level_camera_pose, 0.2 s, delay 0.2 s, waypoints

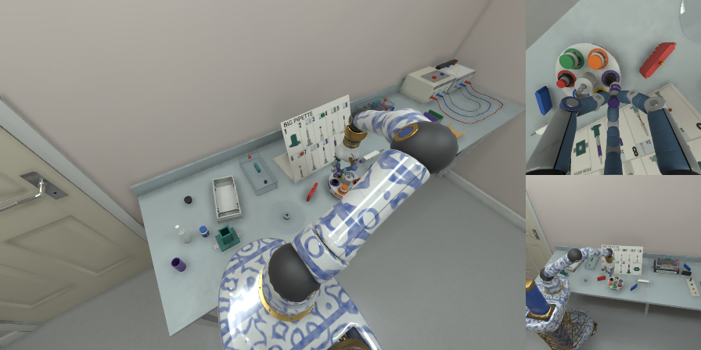R 324 655 551, 1 100 0, -85 1 52, 13, tips 0 -14 146, 13 7 146, -13 7 146. Base. Camera 1596, 0 78 62, 100 0 0
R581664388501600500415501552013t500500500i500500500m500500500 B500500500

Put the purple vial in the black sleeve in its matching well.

R583667388502600500415501552000t500507497i491495496m509495495
